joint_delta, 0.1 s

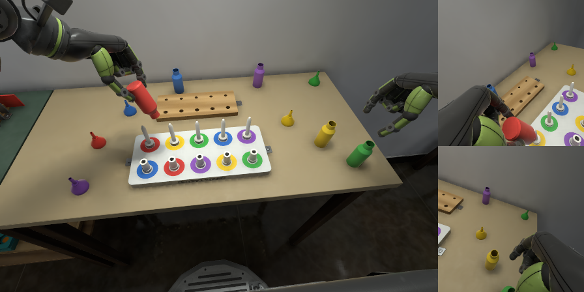R joints -5 69 36 124 82 -89 39, 373 -372 165, -2 31 -95, 99 -13 -6, 36, tips 15 12 125, 15 82 126, 6 44 74, -10 41 66, -21 39 60. L joints 64 40 -32 110 78 -91 39, 467 124 211, -16 -34 -93, -91 41 1, 19, tips 15 -22 124, 15 -67 126, 6 -45 62, -10 -42 56, -22 -42 50. Torso joints 345. Base. Camera 95 -9 485, 60 -6 -80, -10 -99 0

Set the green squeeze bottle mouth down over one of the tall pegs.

R459468534523420475427501t500500500i500500500m500500500r500500500l500500500 L526501473502481476440484t501489498i502512497m500500500r499500501l500500500 B500500500
